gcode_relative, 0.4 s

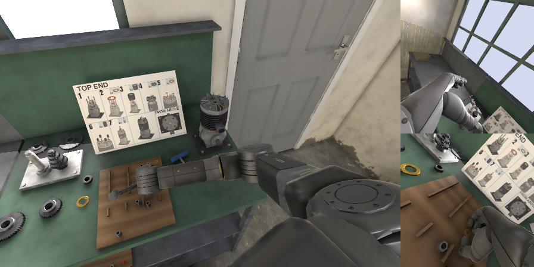R 478 -73 805, 0 0 -100, 100 -6 0, 13, tips 17 27 107, 18 67 108, 7 44 75, -10 40 66, -22 39 60. L 281 353 1432, 71 -55 -43, -63 -78 -3, 96, tips 15 12 123, 21 -106 124, 4 -106 125, -13 -107 122, -28 -104 102. Base. Head -34 45. Camera 57 -43 1473, 58 -39 -71, -55 -83 0

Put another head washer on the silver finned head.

T1 G91 G1 X0.0 Y0.0 Z0.0 A0.0 B0.0 C0.0 S3.9
T1 M100 (thumb) 0.0 3.5 0.1
T1 M100 (index) 1.2 -7.0 -0.3
